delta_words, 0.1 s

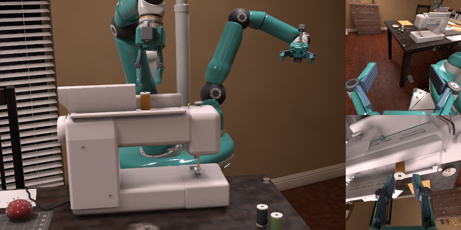R -66 199 1244, -5 94 -33, 99 0 -16, 36. L 473 240 1878, -32 24 -92, -95 -7 31, 96. Camera 542, -1 23 97, 100 3 0

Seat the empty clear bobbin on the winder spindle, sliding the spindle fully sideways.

R right 27 up 3 away 24 tipaway 0 L right 0
